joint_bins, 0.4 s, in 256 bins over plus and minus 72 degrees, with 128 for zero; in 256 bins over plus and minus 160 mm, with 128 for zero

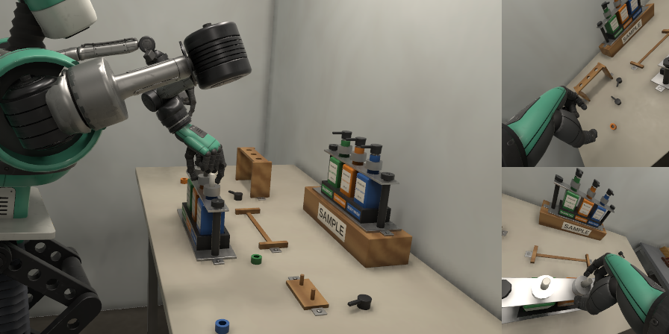R joints 120 18 -110 118 74 -93 143, 431 -11 945, 8 9 -99, 75 -66 0, 28, tips 15 18 124, 15 76 125, 6 44 64, -10 42 56, -22 42 52. L joints 123 83 -104 101 100 -64 -7, 515 379 1034, 0 0 -100, -91 42 0, 29, tips 16 -17 125, 15 -77 126, 6 -44 74, -10 -40 66, -21 -39 60. Torso joints 230. Base. Camera -45 -1045 1293, 48 83 -27, 87 -49 6

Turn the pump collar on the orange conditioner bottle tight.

131 159 120 144 106 180 52 79 128 129 128 128 128 128 128 128 132 128 127 131 129 126 132 127 128 128 127 128 129 127 76 128 128 128 128 128 128 128 128 128 128 128 128 128 128 128 130 128 128 128
